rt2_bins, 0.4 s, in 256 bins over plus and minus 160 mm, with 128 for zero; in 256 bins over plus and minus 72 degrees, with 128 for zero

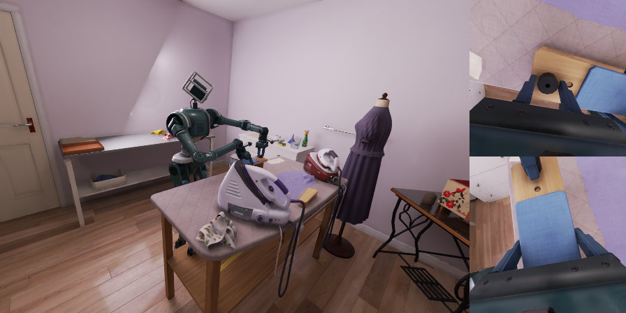R 484 73 992, 20 57 -80, 94 -35 -2, 100. L 539 223 1013, 1 0 -100, -33 -95 0, 45. Base. Camera 1001 -1266 1536, -40 85 -34, 89 45 8

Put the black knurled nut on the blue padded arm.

0 128 128 128 128 128 128 47 128 127 129 128 128 146 135 128 128 128
